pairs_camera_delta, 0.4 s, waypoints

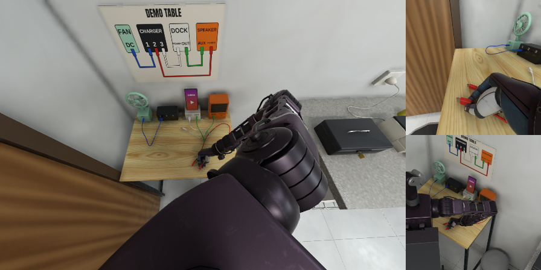R -10 159 712, -24 88 40, -90 -36 24, 0, tips 13 29 105, 14 46 106, 6 36 62, -8 33 55, -18 33 50. Base. Head -42 60. Camera 1559, 0 -49 -87

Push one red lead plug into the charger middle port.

position x=+0 y=+1 z=+0 rotation rx=-0.1 ry=+0.1 rz=-0.1 thumb thumb_x=+1 thumb_y=+12 thumb_z=-4 index index_x=+2 index_y=-13 index_z=-6 middle middle_x=+0 middle_y=+0 middle_z=-4 ring ring_x=+0 ring_y=+0 ring_z=-3 little little_x=+0 little_y=+0 little_z=-2 | base forward=+0 left=+0 turn_left=+0.0 | head pan=+0.1 tilt=-0.1
